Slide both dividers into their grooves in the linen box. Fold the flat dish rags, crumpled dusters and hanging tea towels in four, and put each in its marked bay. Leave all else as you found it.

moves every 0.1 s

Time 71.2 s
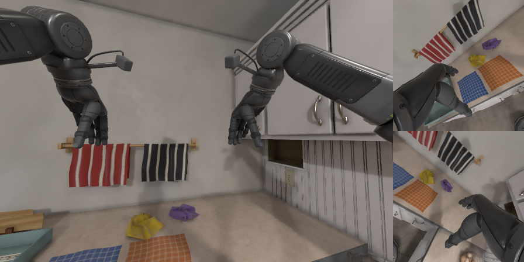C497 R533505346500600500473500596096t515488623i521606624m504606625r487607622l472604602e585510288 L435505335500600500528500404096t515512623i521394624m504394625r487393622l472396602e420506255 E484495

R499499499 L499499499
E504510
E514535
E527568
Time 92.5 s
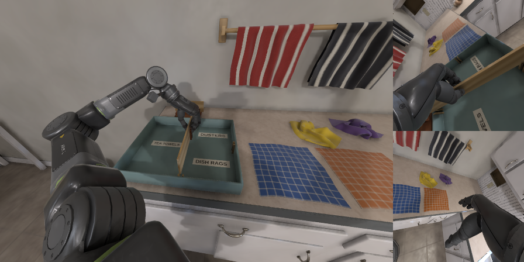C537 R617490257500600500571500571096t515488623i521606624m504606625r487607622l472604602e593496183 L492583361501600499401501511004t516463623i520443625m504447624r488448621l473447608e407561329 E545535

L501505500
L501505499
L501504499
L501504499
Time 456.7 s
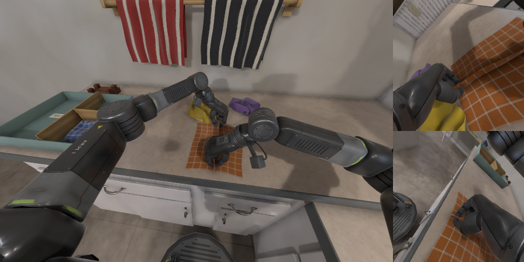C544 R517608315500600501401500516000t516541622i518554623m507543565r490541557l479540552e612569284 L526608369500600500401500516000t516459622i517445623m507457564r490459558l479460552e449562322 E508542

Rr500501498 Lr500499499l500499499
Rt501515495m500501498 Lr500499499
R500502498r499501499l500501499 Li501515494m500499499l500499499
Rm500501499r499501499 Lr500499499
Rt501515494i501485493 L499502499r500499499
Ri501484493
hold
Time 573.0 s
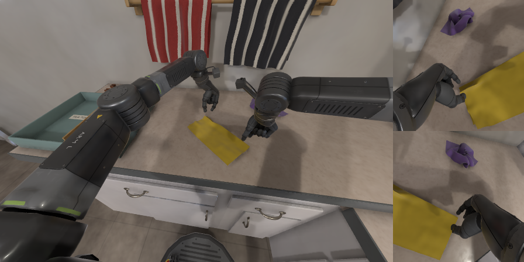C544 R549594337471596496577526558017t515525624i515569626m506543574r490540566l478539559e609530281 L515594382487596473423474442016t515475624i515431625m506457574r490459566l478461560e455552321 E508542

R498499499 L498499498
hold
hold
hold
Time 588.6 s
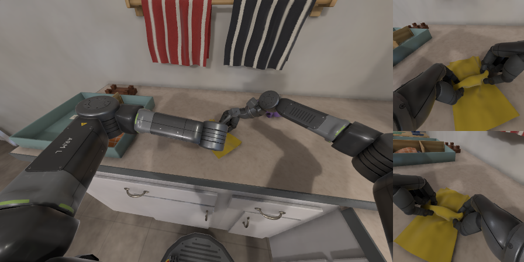C544 R531609359462587470439500579000t517539621i517555622m506544569r490540561l479540555e607564289 L515609347535590527561500421000t517460621i517443622m506456568r491460560l480461555e437559322 E508542

R499503499t499503499i501497500m500500497r500500497l500500498 Lt499494499i501506499m500500497l500500498
R499504499t499501501i500499501m500500497l500500498 Lt499497500i500502500m500500497r500499497l500500498
R499504498t498499501i499501501m500500497r500501497l500501498 L500503499t498500501i499500501m500500497l500499498
Rm500500497
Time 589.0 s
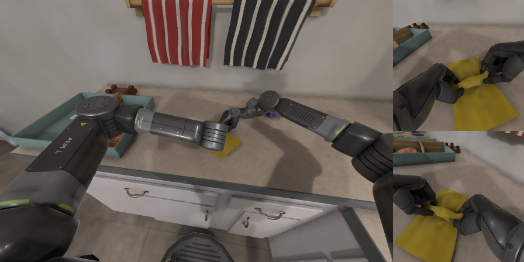C544 R531608359461587471439500579000t517539622i517555623m506544566r490541558l478540553e607564289 L515608347535590527561500421000t517460622i516443623m506456564r491459557l479460553e437559322 E508542

Rt498499501i499501501m500501498r500501499l500501499 Lt499501501m500499499r499498499
Rt499500501i500500501m500500501r500501501l500500501 Lt499499500i500501500m500500501r499498500l500499500
Rt499507498i501494498 Lt499493498i501508498r499499501
Rt500515495i502486495m500500501r500501500 Lt500486495i502514495
R499505499t500515494i502485494m500501499r500501498l500501499 L499503499t500486494i502515494m500499499r500500499l500500499
R499504499t500515494m500501498 Lt501485494i503515494
Rt500516494i503485494m500501498l500501498 Lm500499498r500499498l500499499
Rr499501499 Ll500499499
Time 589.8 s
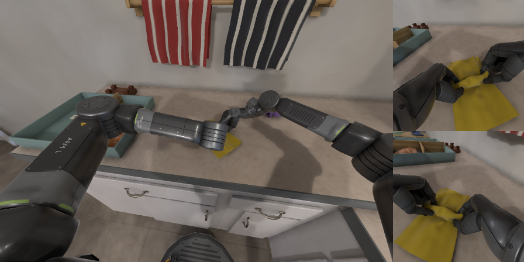C544 R531608359461587470439500579000t517539623i517554624m506545564r490542557l478542552e607564289 L515608347535590527561500421000t518459622i517443624m506455563r490457556l478458551e437559322 E508542

Rm500500499 Lt500485494
Rt500517493i502484493 L500503500
Rr500500499
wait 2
R500498499 L499497499
R500492499 L499491499
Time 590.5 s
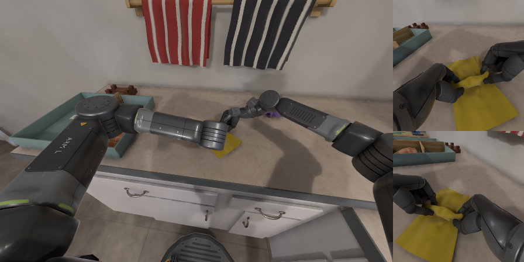C544 R531608359462587470439501579000t517539623i516554624m506545563r490543556l478542551e607564289 L515608347535590527561500421000t518459622i517443624m506455563r490457556l478458551e437559322 E508542

R500482499 L499481500i502516494
R499472498t500511496i502490496 L499472499500501500500
R499466498500501499500t499505499i501495499m500500499 L499467498
R499465498500502499500 L499465498500502500500t500484494e496481499
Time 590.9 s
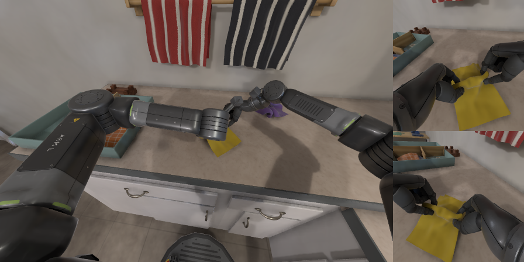C544 R531600358462587470440501580000t517539623i517555624m506545563r490543556l478542551e607560288 L515599346535590526560499420000t518460623i518444624m506455563r490457556l478458551e436555321 E508542

R499464498500504500500t499506498e502480498 L497464500500504501500e494477498
R498463496500506500500t499507498i501494498e505479495 L495463501500507500500i502516493
R497462492500510500500e509474490 L492462501500511500500t500483493i502517493
R496464489500514500500 L490463500500515500500
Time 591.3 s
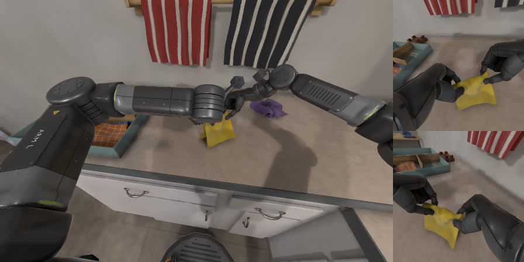C544 R531586357460588473446501584000t516539624i517555624m506545562r490543556l478542551e609552287 L514586346537590523553500416000t518459623i519443624m506455563r490457556l478458551e431547320 E508542

R496467488500517500500 L489467500500517500500
R495473487500517500500 L489474500500517500500
R495478488500517500500t500510497i501491497m500500501 L490479501500517499500
R495482488500516500500t500512496i501489496 L491482501500516499500
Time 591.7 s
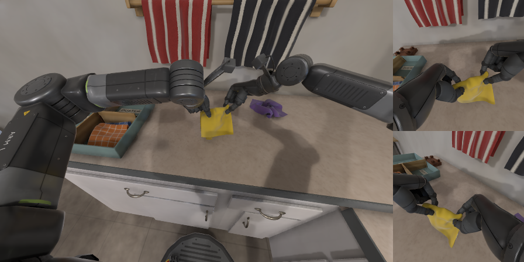C544 R529574353454588485469501595000t516539624i516555625m506545562r490543556l478542551e613543282 L510574347542590513530499405000t518459623i520443625m506455563r490457556l478458551e421543317 E508542

R495485488500516500500t501514495i502487495 L492484501500516499500
R494486487500517500500t500508498i501493498 L492486501500517500500
R494488486500517500500e500476490 L492487501500517500500
R493489486500517500500e497476492 L492490500500517500500
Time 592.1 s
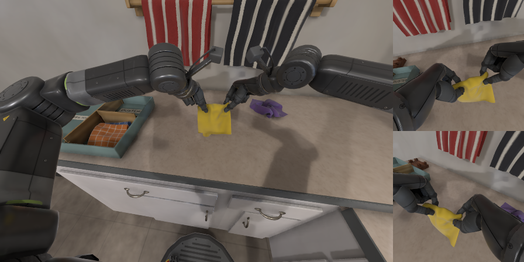C544 R527570349452588495491500600000t516539624i516555625m506545563r490543556l478542551e615534278 L507569347543590503509499400000t518459623i520443625m506455563r490457556l478458551e413544313 E508542

R493491486500517500500i501492497e496480494 L492492500500517499500
R493494487500516500500t500509497 L493494500500516499500
R494496489500513499500 L494496501500513499500
R496498491500510499500 L496497500500510500500
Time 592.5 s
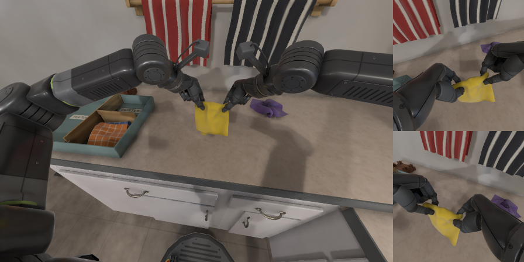C544 R525567345453588505511500599000t515539624i516555625m506545563r490543556l478542551e613527276 L505567347544590494489499401000t518459623i520443625m506455563r490457556l478458551e407546311 E508542

R497499494500506500500
R499499497
R500499499 L500499499
hold
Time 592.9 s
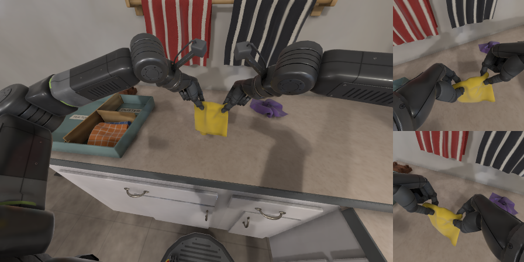C544 R524567344452588507514500599000t515539624i516555625m506545563r490543556l478542551e612526276 L504567347543590493486499401000t518459623i520443625m506455563r490457556l478458551e406547310 E508542

hold
hold
Le499496499
L501499498
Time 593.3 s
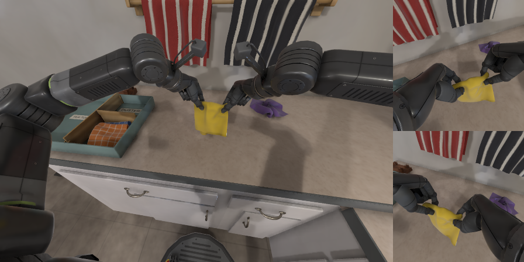C544 R524567344453588507514500599000t515539624i516555625m506545563r490543556l478542551e612526276 L505567347543590493486499401000t518459623i520443625m506455563r490457556l478458551e406547310 E508542

L501499498
hold
hold
hold
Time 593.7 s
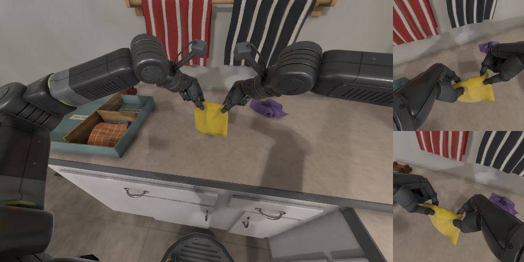C544 R524567344453588507514500599000t515539624i516555625m506545563r490543556l478542551e612526276 L505567347543590493486499401000t518459623i520443625m506455563r490457556l478458551e405546310 E508542

hold
hold
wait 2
L499499498
R498496498 L497496498
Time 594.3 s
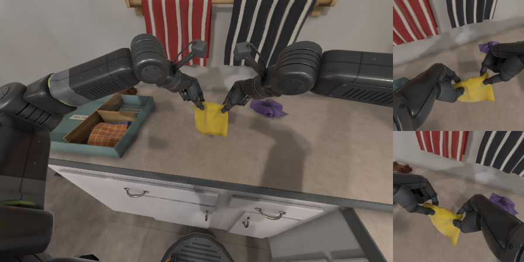C544 R524567344453588507514500599000t515539624i516555625m506545563r490543556l478542551e612526276 L505567347543590493486499401000t518459623i520443625m506455563r490457556l478458551e405546310 E508542

R496493498 L495494497
R494491497 L493492497501501500500
R493491497 L492492497
R493491497 L493491497
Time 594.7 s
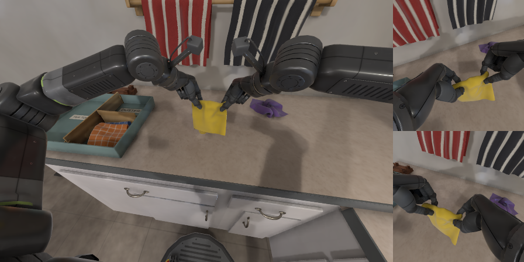C544 R523565343453588507514500599000t515539624i516555625m506545563r490543556l478542551e611525276 L502565346543590493485500401000t518459623i520443625m506455563r490457556l478458551e404546309 E508542

R494491498501500501500 L494491497
R497494498 L496494498
hold
hold
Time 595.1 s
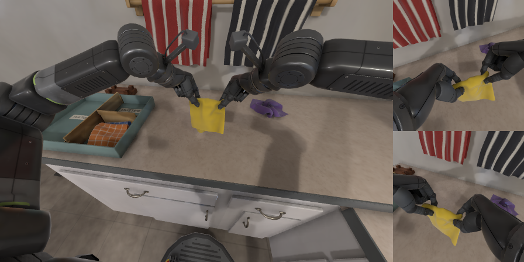C544 R521563343452587507514500599000t515539624i516555625m506545563r490543556l478542551e611524277 L501563346543590493485500401000t518459623i520443625m506455563r490457556l478458551e402545308 E508542

R500499499
hold
hold
B500502500
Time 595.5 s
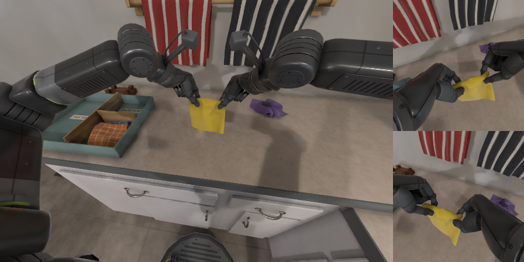C544 R521563343452587507514500599000t515539624i516555625m506545563r490543556l478542551e610524277 L501563346543590493485500401000t518459623i520443625m506455563r490457556l478458551e402545308 E508542

B500507500
B500515500
B500524500
B500532500
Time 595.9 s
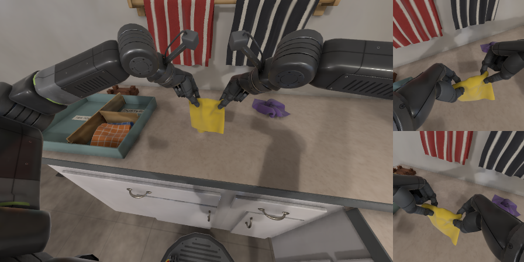C544 R520563343451587507514500599000t515539624i516555625m506545563r490543556l478542551e609524277 L500563346543590493485500401000t518459623i520443625m506455563r490457556l478458551e401545308 E508542

B500540500
B501546500
B501553500
B500557500
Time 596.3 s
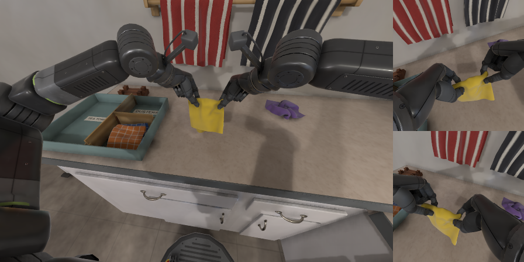C544 R521563343452587507514500599000t515539624i516555625m506545563r490543556l478542551e610524277 L500563346543590493485500401000t518459623i520443625m506455563r490457556l478458551e402545308 E508542

B500561500
B500564501
B500565501
B500566500
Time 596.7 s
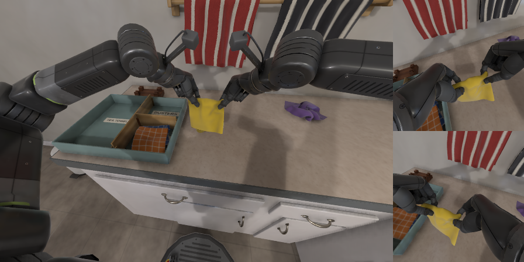C544 R521563343452587507514500599000t515539624i516555625m506545563r490543556l478542551e610524277 L501563346543590493485500401000t518459623i520443625m506455563r490457556l478458551e402545308 E508542

B501566500
B501563500
B501561500
B500557500
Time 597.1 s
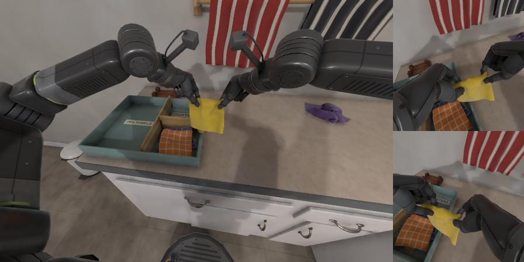C544 R521563343452587507514500599000t515539624i516555625m506545563r490543556l478542551e611524276 L501563346543590493485500401000t518459623i520443625m506455563r490457556l478458551e403545308 E508542

B500551500
B500544500
B500538500
B500530500
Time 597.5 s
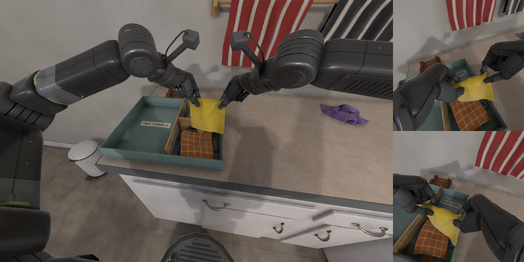C544 R522563343452587507514500599000t515539624i516555625m506545563r490543556l478542551e612524276 L501563346543590493485500401000t518459623i520443625m506455563r490457556l478458551e404545308 E508542

B500522501
B500514501
hold
hold
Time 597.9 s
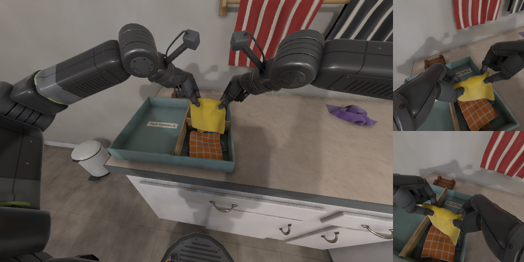C544 R522563343452587507514500599000t515539624i516555625m506545563r490543556l478542551e612524276 L501563346543590493485500401000t518459623i520443625m506455563r490457556l478458551e404545308 E508542

hold
hold
hold
hold
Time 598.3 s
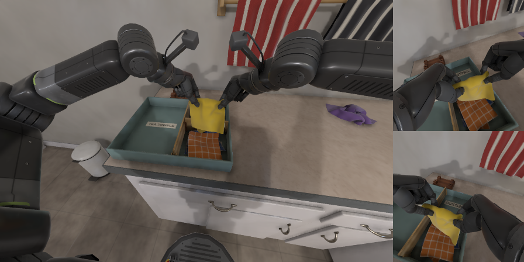C544 R521563343452587507514500599000t515539624i516555625m506545563r490543556l478542551e610524277 L501563346543590493485500401000t518459623i520443625m506455563r490457556l478458551e402545308 E508542

hold
hold
hold
hold
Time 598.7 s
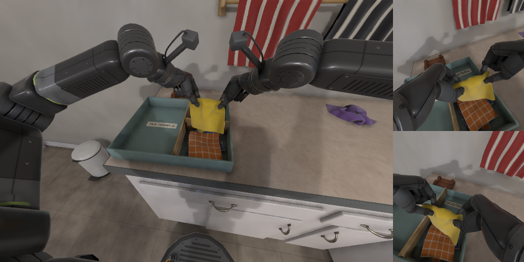C544 R521563343452587507514500599000t515539624i516555625m506545563r490543556l478542551e610524277 L501563346543590493485500401000t518459623i520443625m506455563r490457556l478458551e402545308 E508542

hold
hold
R501502502 L501502502
R502506506499500500500 L502506506499500500500
R503511511 L503511512
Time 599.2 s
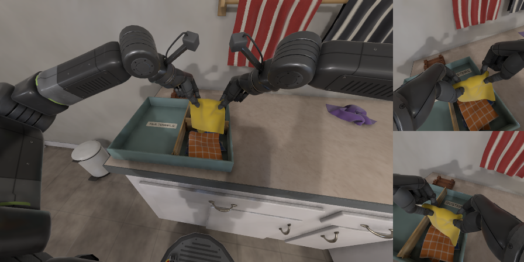C544 R521564344452587507514500599000t515539624i516555625m506545563r490543556l478542551e610525277 L501564347543590493485499401000t518459623i520443625m506455563r490457556l478458551e403546309 E508542

R504514515498500500500 L504513516498500500500
R505516518497500501500 L505516518498500500500
R505517520497501501500 L505516519497500501500
R504517521497501501500 L505517520497500501500
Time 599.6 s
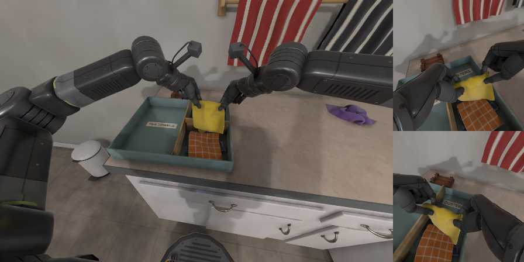C544 R523570351451587504515504599000t515539624i516555625m506545563r490543556l478542551e609529280 L503570354543590490485496401000t518459623i520443625m506455563r490457556l478458551e406549311 E508542

R504516521497500500500 L504516522496500501500
R504515522496500500500 L503516523496500500500
R504515522495500501500e489509513 L503515523496500500500
R503514523495500501500e489508512 L504514523495500500500
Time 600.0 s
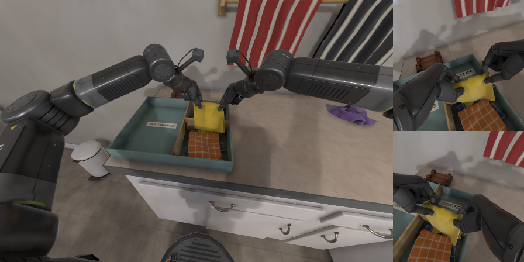C544 R524577360451587499515510598000t515539624i516555625m506545563r490543556l478542551e606533285 L504577363542589485485490402000t518459623i520443625m506455563r490457556l478458551e410552313 E508542

R504514523494500501500 L504513523495500501500
R504513524495500501500 L504513524495499501500
R504513524495500501500 L504512524495499501500
R504512525495500501500 L504512524495500501500
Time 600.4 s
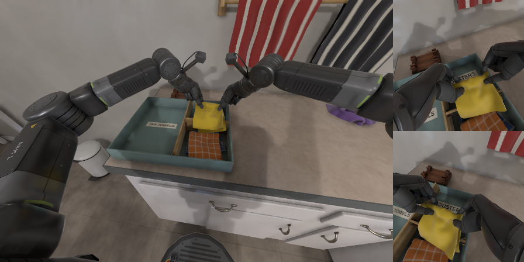C544 R526583369450586492514518597000t515539624i516555625m506545563r490543556l478542551e601538290 L505582372541588478486483403000t518459623i520443625m506455563r490457556l478458551e417554316 E508542

R503511525495501501500 L504511524495500501500
R504511525496501500500 L503511524496500501500e523501507
R504511524497500500500 L504511524497500500500e524501507
R504511522498500500500 L503512523498500500500
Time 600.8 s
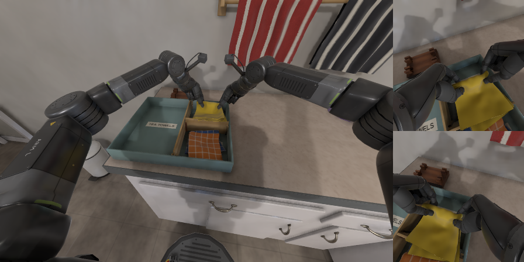C544 R527587379449585486514524596000t515539624i516555625m506545563r490543556l478542551e594543296 L507587382540587472485476404000t518459623i520443625m506455563r490457556l478458551e426555319 E508542

R503512519498500501500 L503512520
R502511515 L502510515499499500500
R502508510 L502508510
R501504505 L501504505
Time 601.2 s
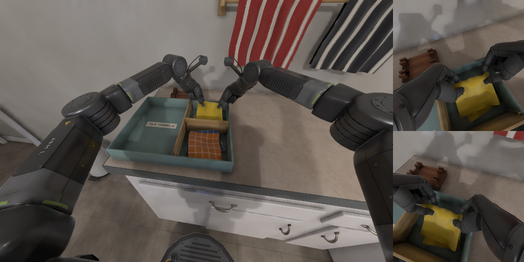C544 R528592385448584484514526596000t515539624i516555625m506545563r490543556l478542551e588547299 L508592388540587470486474404000t518459623i520443625m506455563r490457556l478458551e433557320 E508542

hold
hold
hold
hold
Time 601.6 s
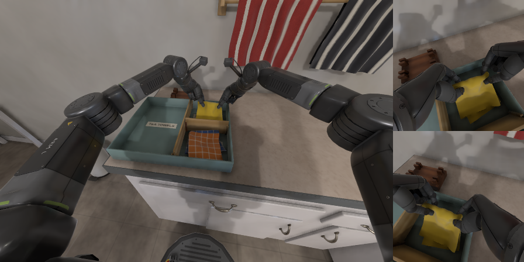C544 R528592386448584485514526596000t515539624i516555625m506545563r490543556l478542551e587547299 L508592389540587471486474404000t518459623i520443625m506455563r490457556l478458551e433557320 E508542

Rt500508498
Rt500507498i501493498 Lt500485494i500516493
R500498499500500499500t500504498i500496499m500500502r500499502l501500501 Lt499487495i499514494
Rt500499499i500501500m500499504r500499504l501499503 L500499498500500501500t499488496i499513495
Rt500495500i500505500m500497508r500497507l501497506 Lt499492497i499509497m500501502r500501502l500501501
Ri500504500m500499509r500498508l501498507 L500499499t500502500i500501500m500501505r500501504l501502505
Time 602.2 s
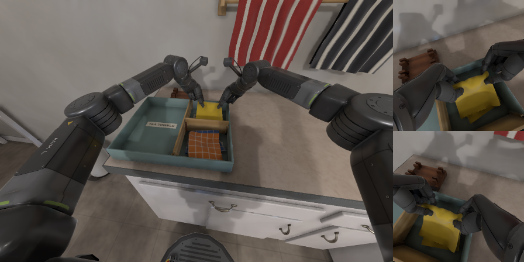C544 R528592386449585485514526596000t515536624i516558625m507543569r490541561l479539555e587547299 L508592389540587471486474404000t516459623i517443625m507456564r490458557l478459552e433557320 E508542

Rt500492501i499508501 Lt500509501i499495501m500502508r500503507
Rt500495500i499505500r500500502l500500503 Lt500510501i499494501m500501509r500502508
Rt500497500i499503500r500500501 Lt499509501i498494501
R499498499m500500501 Lt499503500m500499503r500499503l500500502
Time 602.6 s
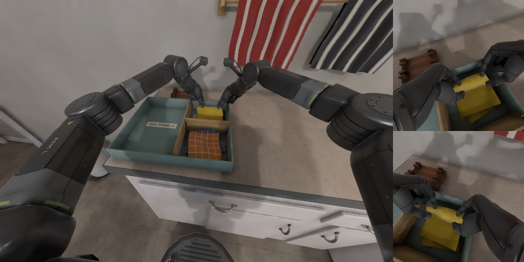C544 R528592386449585485514526596008t515531624i515563625m507544574r490540565l479539559e587547299 L508592389539587471486474404007t515469624i515437626m507457573r490460565l478460556e434557320 E508542

Lm500499502r500500501
Rt500498500i500502500 L500499499t500501500i500498499r500500501
R501499500 L500498500t500502500l500500502
R501498501t500497500i500503500 L500498501i500498500
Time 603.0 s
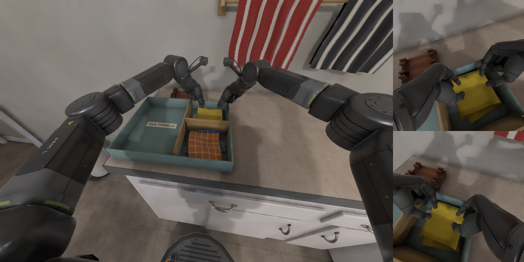C544 R528592387449585485514526596010t515529624i515564625m507544574r490540566l478539559e587547300 L508592390539587471486474404010t515471624i515436625m507456575r490460566l478460558e434557320 E508542

Rt500496500i500504500 L500497501t500504500i500496500
R500498501t500497500 L500498501l501501501
R500497501t500496500i500504500 L500497501t501505500i500495500
R500496500 L500496500i500497500
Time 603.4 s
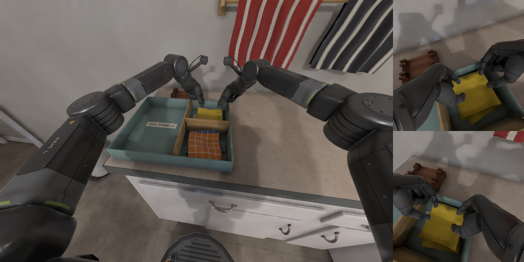C544 R528591387449585485514526596016t515525624i516568625m507544574r490540566l478539559e586547300 L508592390540587471486474404016t515475624i515431625m507456575r490460566l479461560e435556321 E508542

R500494499t500497500i499502500 L500493499t500503500
R500490498502501500500 L500490498502501500500i500499500
R500484497504501499500e503489498 L500485497504501499500
R499479496505500499500i500501500e505485496 L499479496505500499500
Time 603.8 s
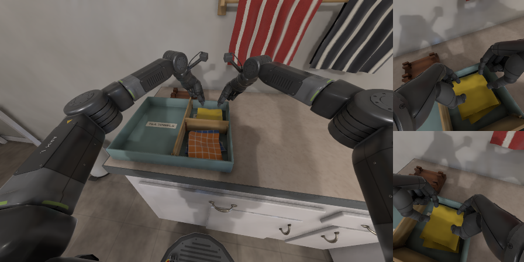C544 R528587387450585488515523596019t515523624i515570625m507544574r490540566l478539559e586545299 L508588390540588473485477404019t515477624i515430625m507456575r490460566l479461560e434555320 E508542

R499475495506500499500 L499475495506500499500
R499474495506500499500 L500473495506500499500
R500477495505500499500 L500478496505500499500
R500483496504500500500 L500482496504500499500
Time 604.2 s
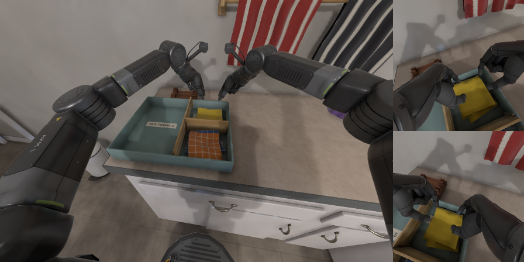C544 R528579386451587494515516598019t515523624i515570625m507544574r490540566l478539559e589539297 L508579389541589480485484402019t515477624i515430625m507456575r490460566l479461560e431552320 E508542

R500490498 L500490497
R500496498501500500500 L500495498501500500500
hold
hold
hold
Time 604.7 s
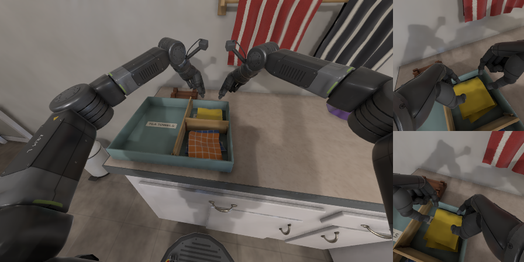C544 R528577386451587495515514598019t515523624i515570625m507544574r490540566l478539559e590538296 L508577389541589481485486402019t515477624i515430625m507456575r490460566l479461560e430551320 E508542

hold
hold
R500498498
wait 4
B500496500
B500490500
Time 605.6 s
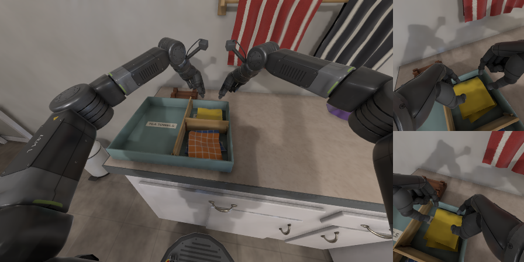C544 R528577386451587495515514598019t515523624i515570625m507544574r490540566l478539559e591538296 L508577389541589481485486402019t515477624i515430625m507456575r490460566l479461560e431551319 E508542

B500482500
L504499498 B500475499
B500468499
B500462499
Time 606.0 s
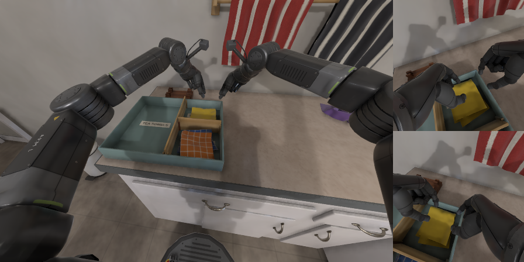C544 R529577386451587495515514598019t515523624i515570625m507544574r490540566l478539559e591538296 L508577389541589481485486402019t515477624i515430625m507456575r490460566l479461560e431551319 E508542

B500455499
B499450499
B499445499
B500442499
